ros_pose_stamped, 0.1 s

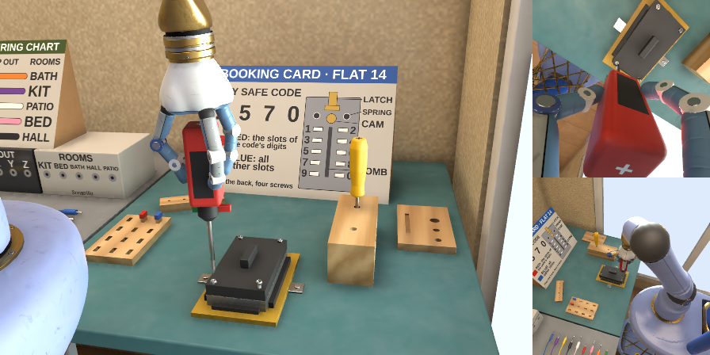R 321 -173 971, 3 -3 -100, 11 -99 3, 42, tips 0 -29 145, 29 16 146, -21 15 145. Base. Camera -249 -402 1197, 90 23 -36, 24 -97 -4
pose: {position: {x: 0.3210, y: -0.1735, z: 0.9713}, orientation: {x: 0.998, y: 0.056, z: 0.016, w: 0.014}}
gripper: {position: 0.0423}
thumb: {thumb_x: 0.0000, thumb_y: -0.0285, thumb_z: 0.1448}
index: {index_x: 0.0285, index_y: 0.0161, index_z: 0.1465}
middle: {middle_x: -0.0213, middle_y: 0.0153, middle_z: 0.1448}
base: {forward: 0.0000, left: 0.0000, turn_left: 0.000}

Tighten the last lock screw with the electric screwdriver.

pose: {position: {x: 0.3206, y: -0.1951, z: 0.9858}, orientation: {x: 0.999, y: 0.036, z: 0.016, w: 0.014}}
gripper: {position: 0.0278}
thumb: {thumb_x: 0.0000, thumb_y: -0.0005, thumb_z: 0.1307}
index: {index_x: -0.0114, index_y: -0.0053, index_z: 0.1212}
middle: {middle_x: 0.0097, middle_y: -0.0056, middle_z: 0.1234}
